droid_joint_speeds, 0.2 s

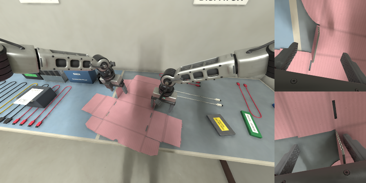R joints 98 27 -126 94 -83 57 -97, 452 -135 23, -1 1 -100, 36 93 0, 90. L joints 96 28 -118 80 -77 50 26, 547 111 65, 16 -23 -96, -37 -91 16, 90. Torso joints 454. Base. Head 0 45. Camera 123 0 479, 71 0 -71, 0 -100 0

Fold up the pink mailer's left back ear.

[0.09, 0.05, 0.00, 0.67, -0.15, -0.05, 0.59, 0.18, 0.18, 0.22, -0.30, 0.36, -0.24, 0.29, 0.22, 0.18, 0.002, 0.000, 0.000, 0.00, 0.00, 0.00]
